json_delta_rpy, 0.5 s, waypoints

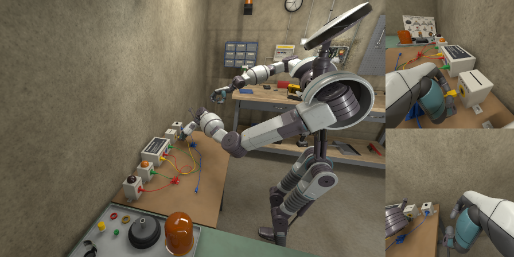R 604 -402 216, 22 60 -77, 94 -35 -1, 12, tips 24 36 133, 26 81 135, 9 54 93. L 805 -82 36, 54 -5 -84, -7 -100 1, 3, tips 27 -41 133, 27 -72 135, 9 -56 78. Base. Camera 388 1070 803, 24 -84 -49, -96 -27 -1

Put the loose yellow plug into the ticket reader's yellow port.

{"right": {"position": {"x": -0.1, "y": 0.3, "z": -0.2}, "rotation": {"roll": 0.1, "pitch": 0.0, "yaw": 0.1}, "thumb": {"thumb_x": 0.1, "thumb_y": 0.1, "thumb_z": 0.0}, "index": {"index_x": 0.1, "index_y": 0.5, "index_z": -0.2}, "middle": {"middle_x": 0.0, "middle_y": 0.1, "middle_z": -0.8}}, "left": {"position": {"x": 9.0, "y": -0.3, "z": 0.7}, "grip": 0.00, "thumb": {"thumb_x": 1.4, "thumb_y": -7.5, "thumb_z": -3.1}, "index": {"index_x": 1.3, "index_y": 7.3, "index_z": -4.1}, "middle": {"middle_x": 0.0, "middle_y": 0.0, "middle_z": 0.1}}, "base": {"forward": 0.0, "left": 0.7, "turn_left": 0.0}}
